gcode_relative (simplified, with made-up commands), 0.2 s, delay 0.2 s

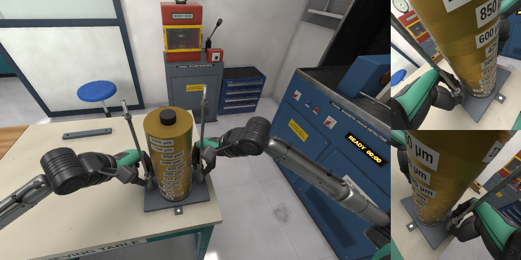R 408 -93 889, -12 17 -98, 91 41 -4, 12, tips 15 31 124, 24 60 125, 5 56 125, -10 43 56, -22 42 51. L 406 70 883, -7 -23 -97, -91 41 -4, 12, tips 15 -33 124, 25 -62 126, 6 -59 125, -10 -43 56, -22 -42 51. Base. Camera 136 -16 1310, 72 -15 -68, -18 -98 2

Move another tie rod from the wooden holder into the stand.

T1 G91 G1 X0.2 Y2.1 Z-0.6 A1.9 B-0.1 C0.1 S0.0
T2 G91 G1 X0.0 Y0.0 Z0.0 A0.0 B0.0 C0.0 S0.0
